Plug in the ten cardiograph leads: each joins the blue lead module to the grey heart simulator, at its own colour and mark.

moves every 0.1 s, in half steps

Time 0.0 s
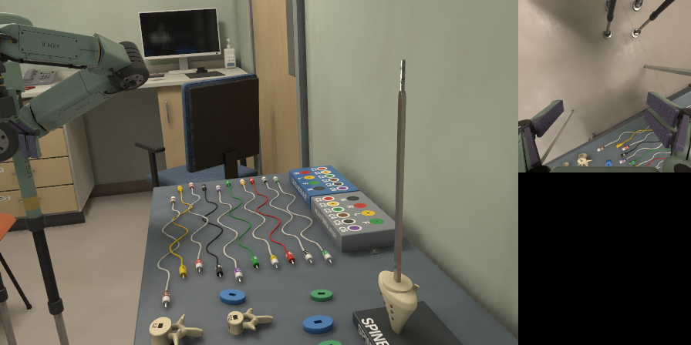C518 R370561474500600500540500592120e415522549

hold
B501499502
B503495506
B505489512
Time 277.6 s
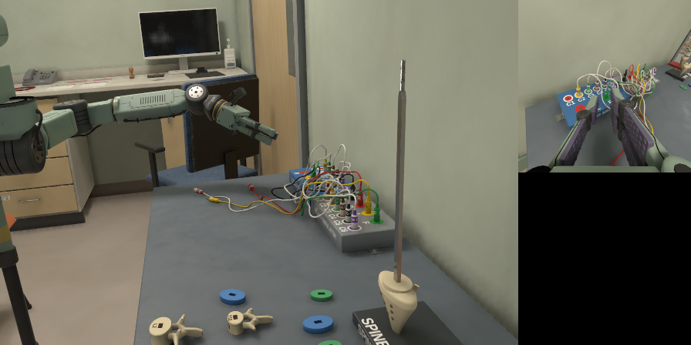C518 R499576573579540454455487411019e361559591

R447504498515528524500
R445508499515526524500
R442510497515526522500
R439516500515526524500
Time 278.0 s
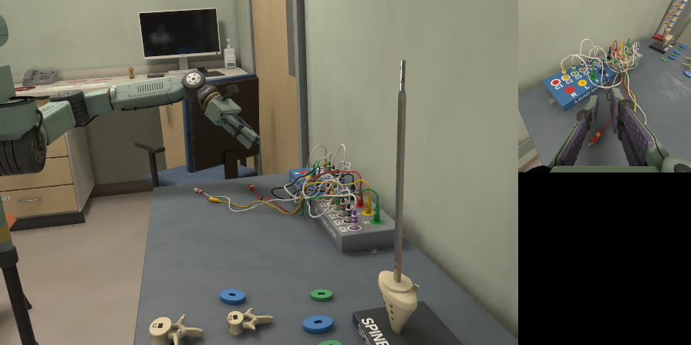C518 R487578573562557446441488420019e360552590

R436520498515526525500
R432526497515524525500
R428530498517522525500
R428534498520518527500
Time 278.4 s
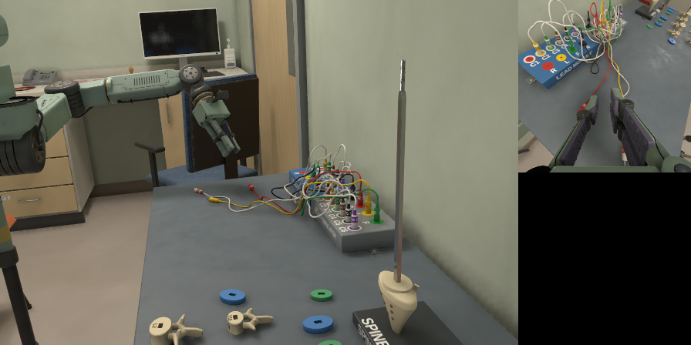C518 R472584573541573446431486429019e358546590

R432536497522514528500
R436540498524512528500
R441538500527508525500e493446487
R451536498529506525500
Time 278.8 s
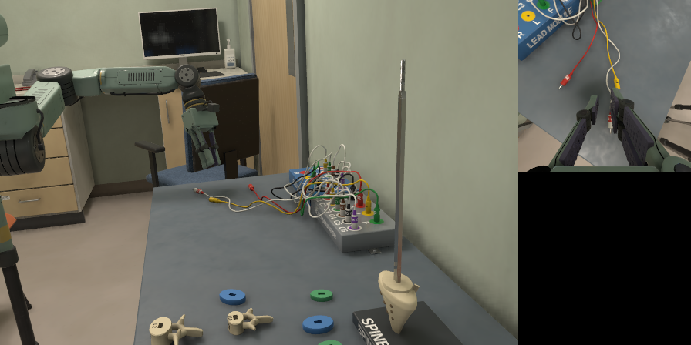C518 R458592572522589459429486431019e355536587

R458532496529504523500
R467530496531504520500e510466490
R473526497532504518500e515482495
R481524496532504518500e522490498
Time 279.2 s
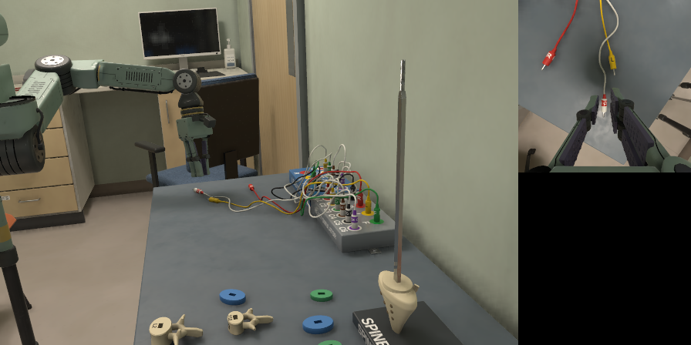C518 R451598572507598481428492431019e356528585

R485522495532504518500e528492498
R489520496534504516500e535498499
R495516497531506514500e535498499
R500510498520504508500e526498499
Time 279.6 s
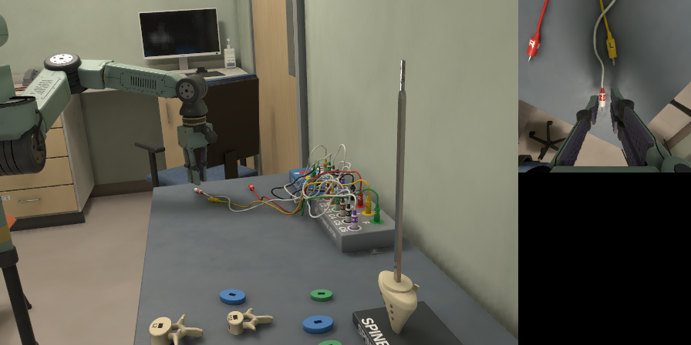C518 R449602571496600504426500432019e363527585

hold
hold
hold
R501520504
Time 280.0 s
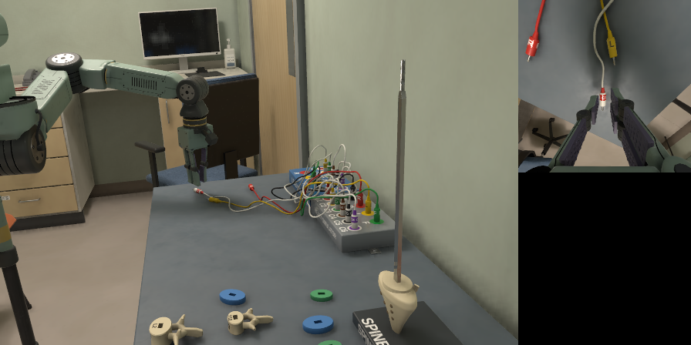C518 R449603571496600505426501432019e364527585

R504540507498502502500
R503540505
R500528502500502500500
R498518498
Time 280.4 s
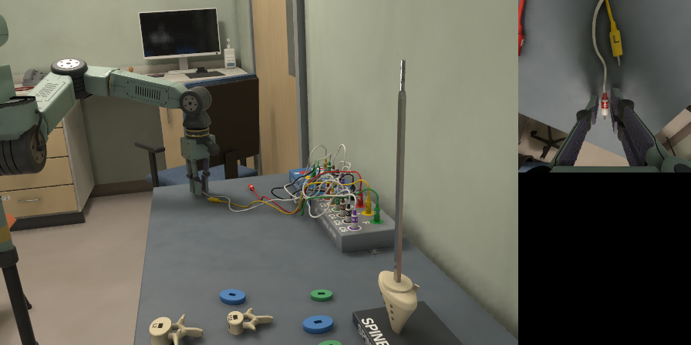C518 R450610572495600505425499433019e366531586

R500510498
R502506500
R502504500500500500481
hold
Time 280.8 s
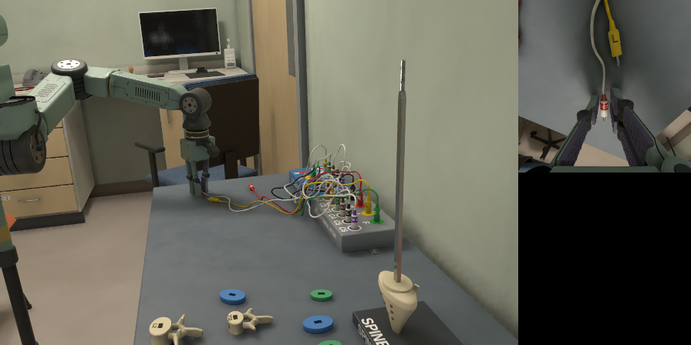C518 R450611571495600505425499434015e366532586

hold
hold
R500502502
hold
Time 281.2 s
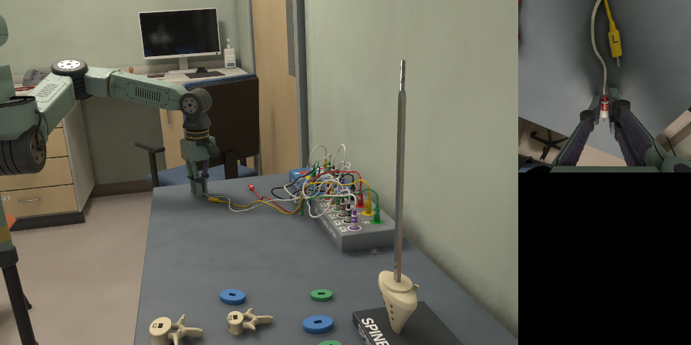C518 R450611572495600505425499434011e366532586

hold
hold
R501494504485498495500
R502484508469496490500
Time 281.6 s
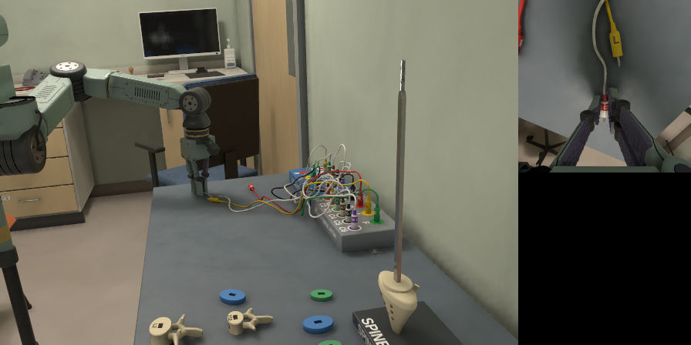C518 R450610572497600497426496433011e365533587

R504476509465496487500
R506472511465496487500
R509472513465496487500
R511470516465498487500
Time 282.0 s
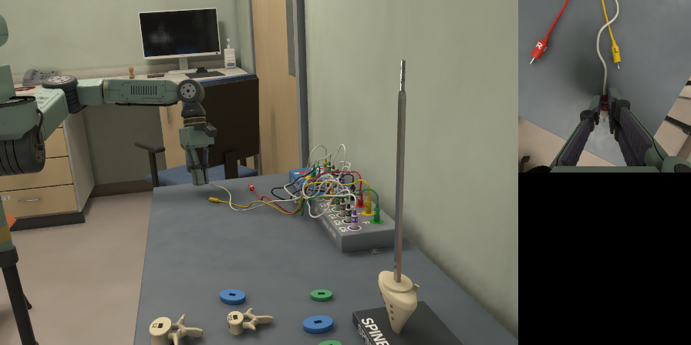C518 R451604575507595471427486433011e357542589

R516468517466498484500
R520466520466496484500
R524464520468496484500
R526462519468496482500
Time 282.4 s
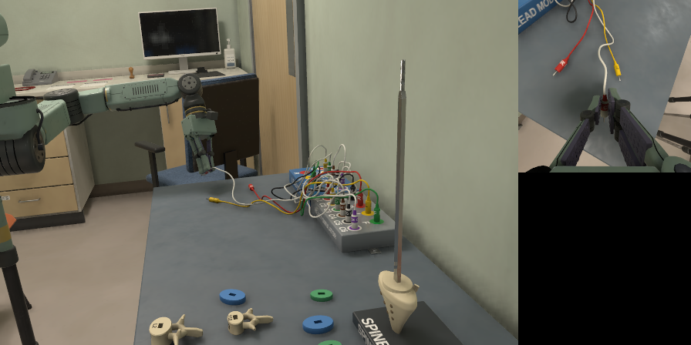C518 R456596579519584449426478436011e356551590

R531462520469494480500
R537462521471492479500
R543460520471490477500
R545462520473488477500
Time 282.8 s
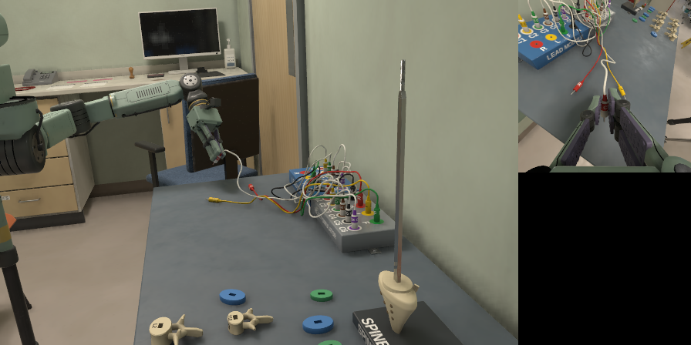C518 R464588583535566433426475437011e359559591

R551462520475484476500
R555464518475482476500
R556468513477480478500
R560470513480478480500
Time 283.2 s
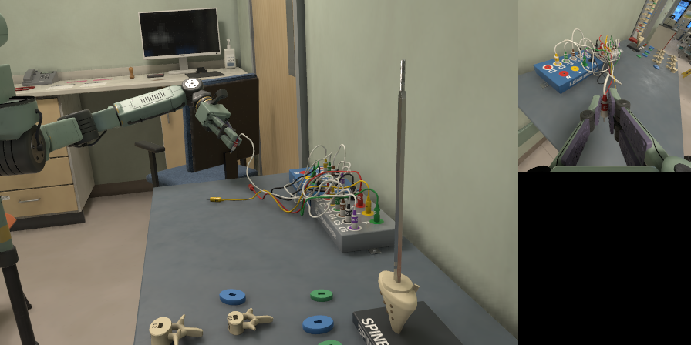C518 R476580587554546429431475432011e363567590

R563472510482474479500
R563476508482472481500
R562480506482470483500
R564484504483470485500e501528496
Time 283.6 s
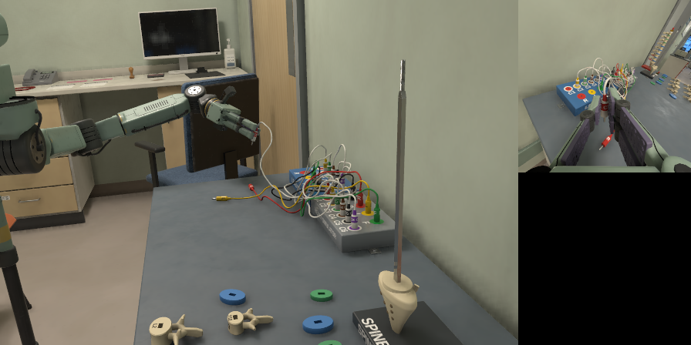C518 R491575589573528437443474422011e366574589

R564488502485468485500e497524496
R563494500485466487500e499526496
R565498497484466489500e503530493
R566500493486466491500
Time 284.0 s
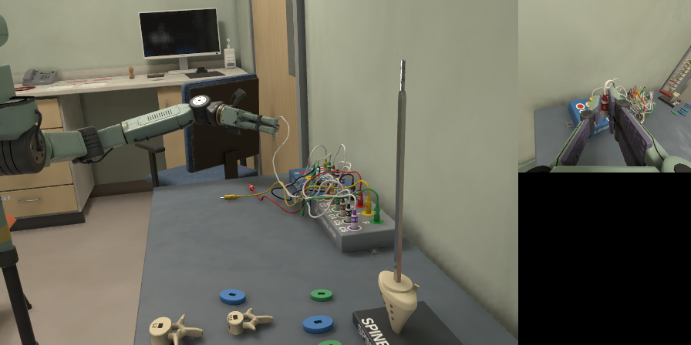C518 R505573589588515454460468414011e366579588

R567506491486464493500
R567512491488464492500
R569518490492464491500
R569524488497464495500
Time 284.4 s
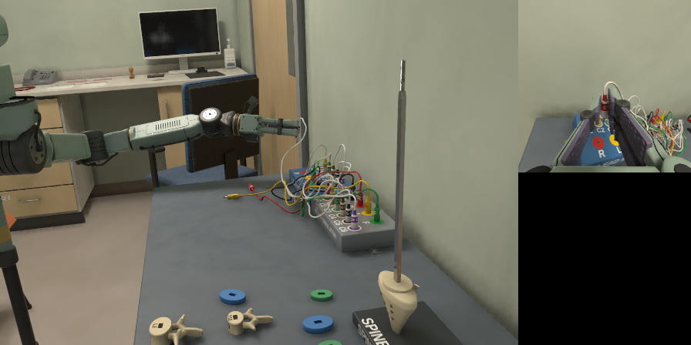C518 R520576587597507478482463409011e370581588

R562530486505464495500
R550534486514466497500
R538534488520468500500
R529534492527470501500e563374489
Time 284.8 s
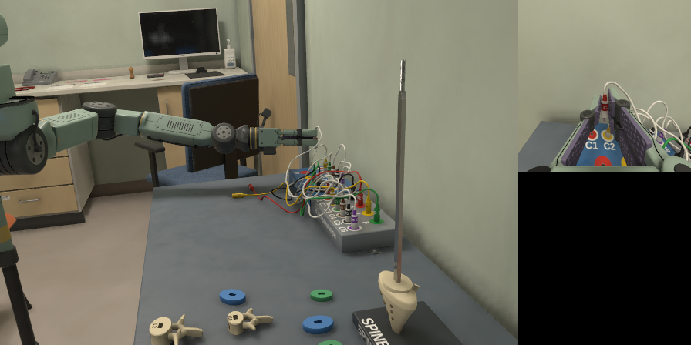C518 R531583584600505503504473404011e380561589

R520532498529472504500
R516532497528474507500
R509530496528474507500
R505530497524474507500
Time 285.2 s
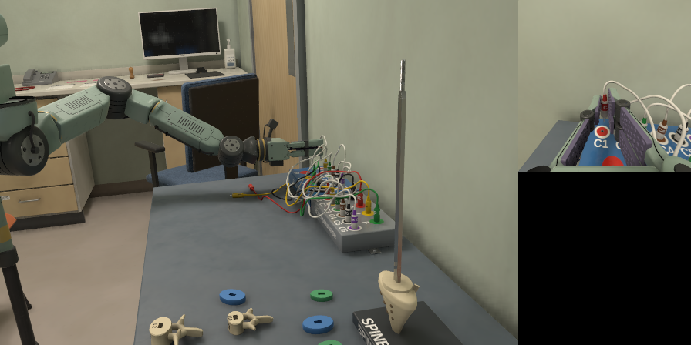C518 R534590584597506523523494403011e393546584

R504520497515484505500
R502506498507494503500
R500500500
hold
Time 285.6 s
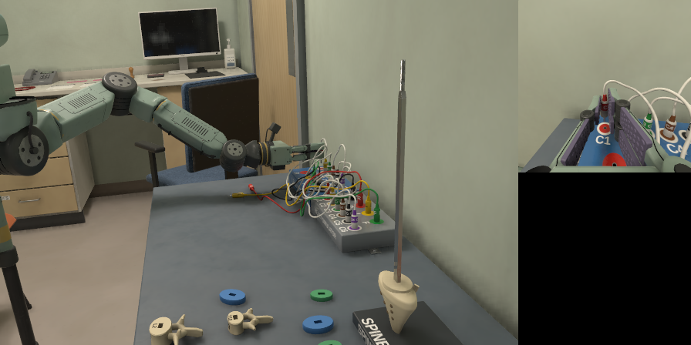C518 R534592584596506528528499404011e398543581

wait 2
R500502498
R502506498
R504510497
R502512498
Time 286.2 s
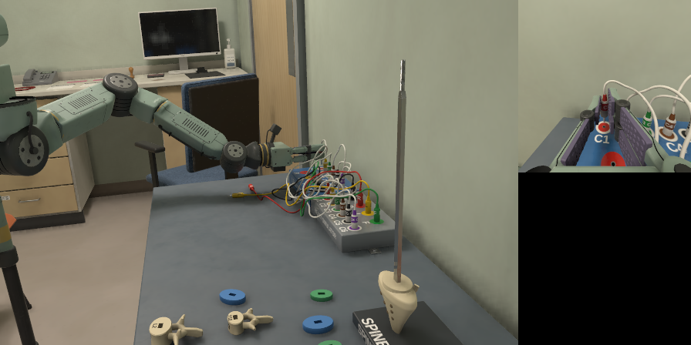C518 R534593583596506528528499404011e398544581

R500512500
R500512500
R500512500
R500512500
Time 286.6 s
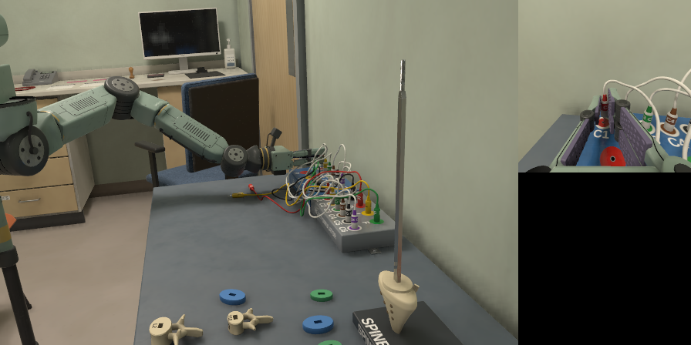C518 R534595583596506528528499404011e399546582

R500510500
R500512500
R500516498
R500518498
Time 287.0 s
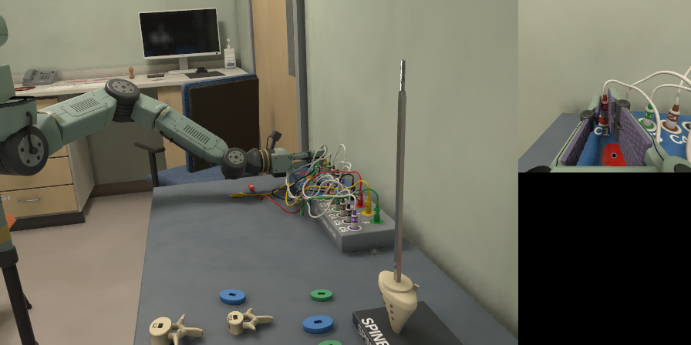C518 R534597583596505528528499404011e399548582

R500518500498500502500
R500520500
R500524498
R500526498
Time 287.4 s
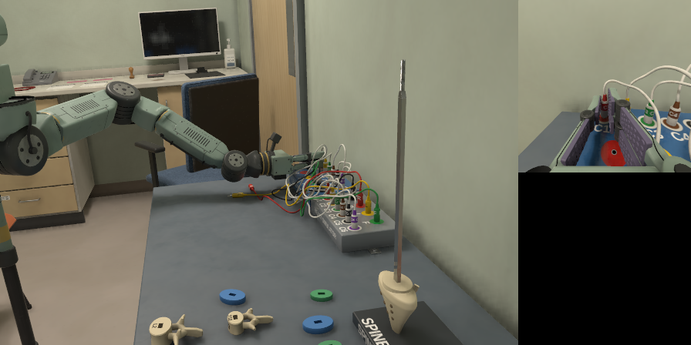C518 R534598583596504528528499404011e399550582

R502530498
R500528498
R500530500
hold
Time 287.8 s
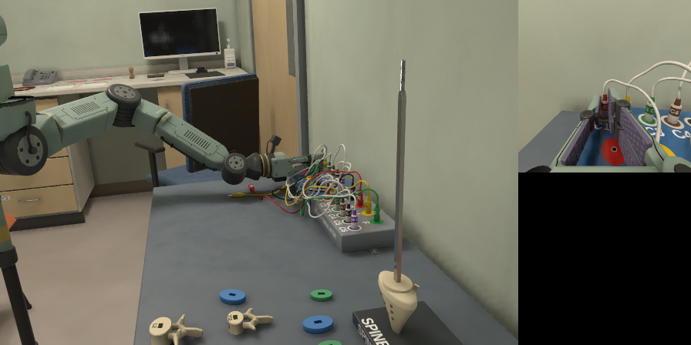C518 R534599583596503528528499404011e400551582

hold
R500530498
hold
hold
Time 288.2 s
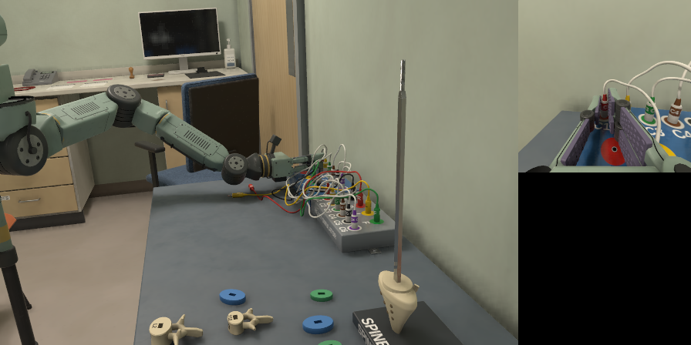C518 R534599583596503528528499404011e399552582

hold
hold
R500522498
R500514498
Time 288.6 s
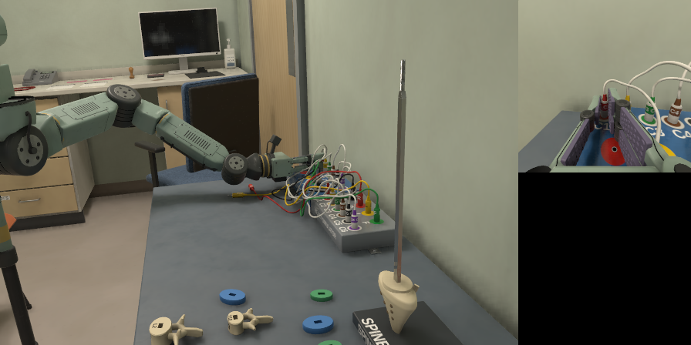C518 R534599583596503528528499404011e399551582

R500508498
R500500498
hold
R500500498
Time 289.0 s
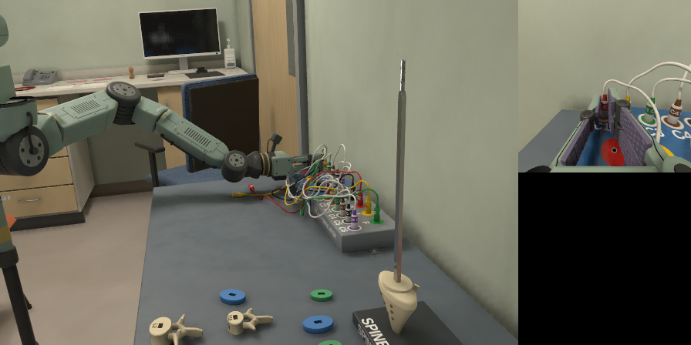C518 R534599583596506528528499404011e399549582

hold
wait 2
R500500498500500500510
R500502498500500500508
hold
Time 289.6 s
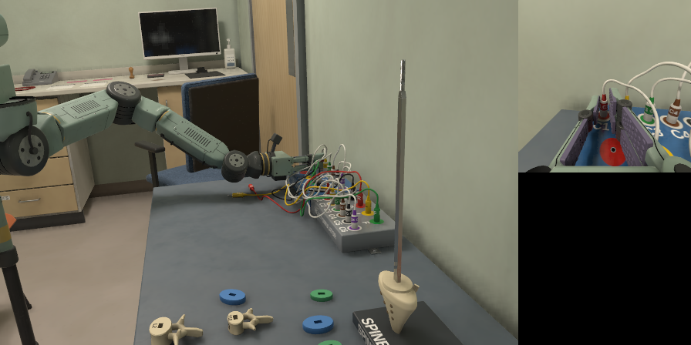C518 R534599583596506528528499404018e399549582

R500500500
R498498500
R487498496e492486502
R474496493500498500500
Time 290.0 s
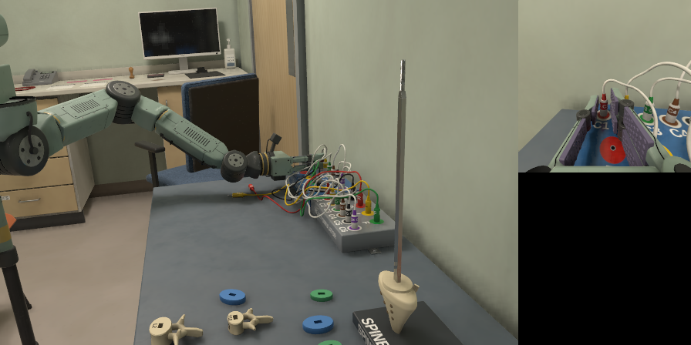C518 R533599583596506528528499404019e399548582

R480492492500484500500
R493492495500470500500
R500492492500464500500
R499490496500462502500
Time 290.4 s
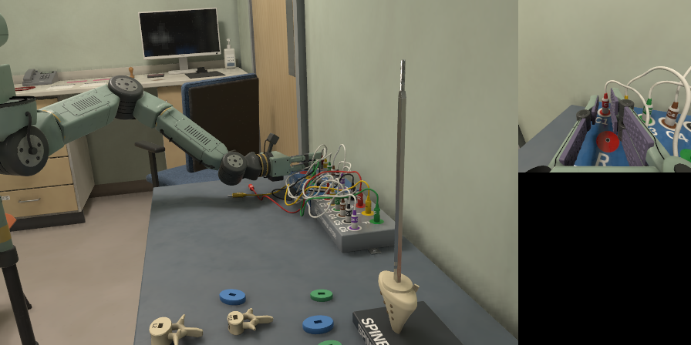C518 R530597581589506545545499411019e403545579

R499488496501462506500
R499486494500462508500
R496482493496464513500
R495480495492470520500
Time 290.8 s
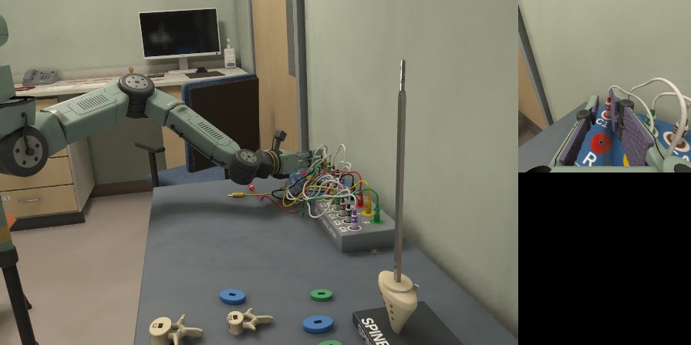C518 R530594581574512567567502426019e413543573

R493478493487476525500
R491476494481484528500
R489476494479492529500e494452489
R487476495477496529500e487456495
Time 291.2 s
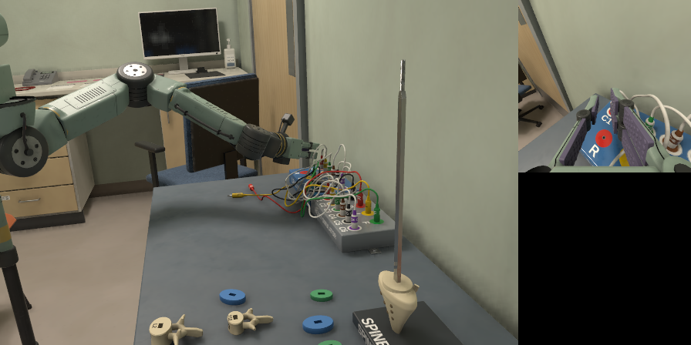C518 R527589579560534572575508434019e414535570

R488480492477500529500e481484508
R487480495477504529500e478496515
R483482495475508529500
R482480491477510527500e482494510
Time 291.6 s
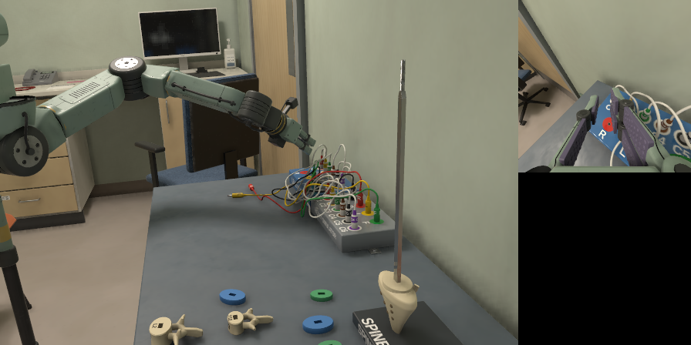C518 R524585578551559562571512430019e410531571

R480482492479510527500e486512513
R478486490477512529500
R474488491479512529500
R471486489479514527500
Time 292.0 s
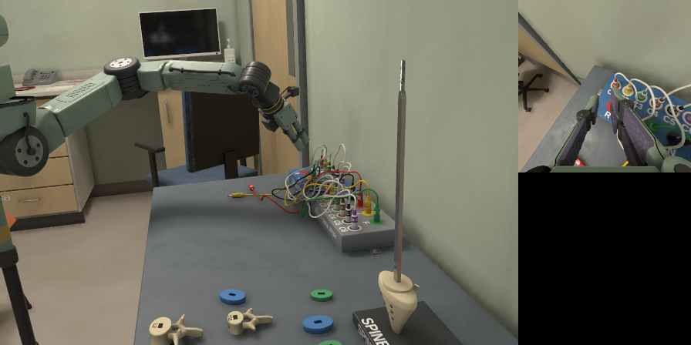C518 R519581576542578547561514422019e407532573

R469490486479516527500
R465494487481518526500
R458496484483520526500
R454500483483520526500
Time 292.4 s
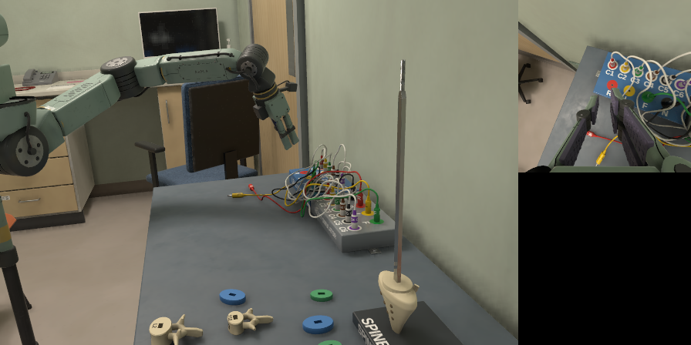C518 R511579572531590530547513413019e405532575

R447506480483522526500e485500509
R442512477485524525500e482500510
R436520474487526525500
R434530474486526523500
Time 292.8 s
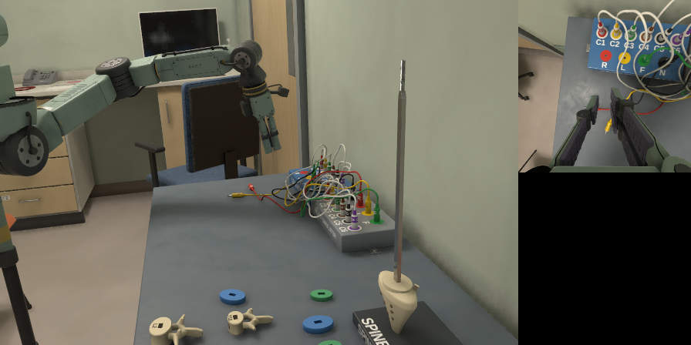C518 R499582567517597515528510404019e401533577

R427542474486526523500
R427552474489526525500e475522517
R438562478490524522500e484524513
R452568483490522522500e492534512
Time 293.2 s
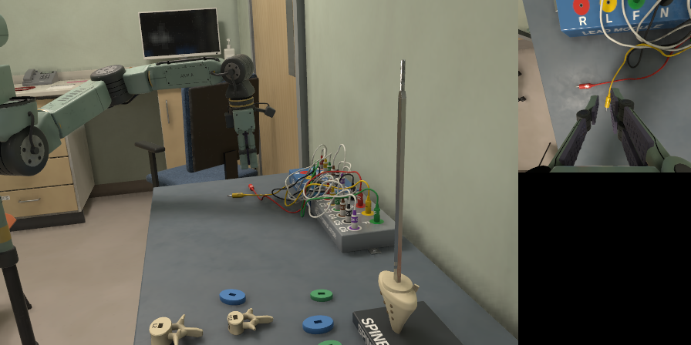C518 R484592562503600504508504400019e395538581

R469560490491518518500e507530505
R485548495495514513500
R495526497497508507500
hold
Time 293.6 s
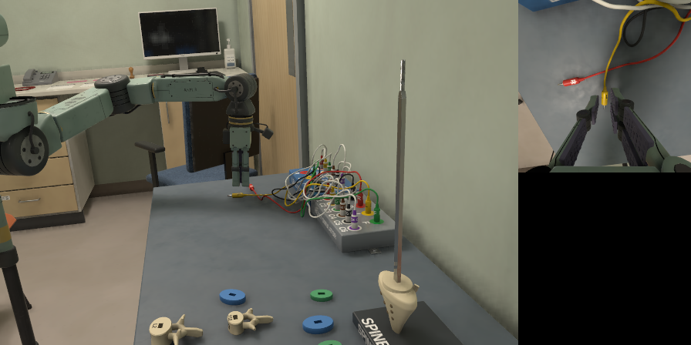C518 R480602560493600500497500400019e396543582

R500500500
hold
R500504500
R500522500500502500500
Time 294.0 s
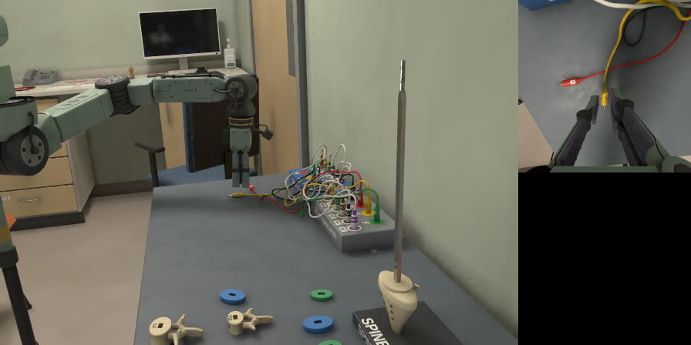C518 R480603560493600500496500400019e396543582

R500540502500504500500
R500538502500504500500
R500528500
R500518500
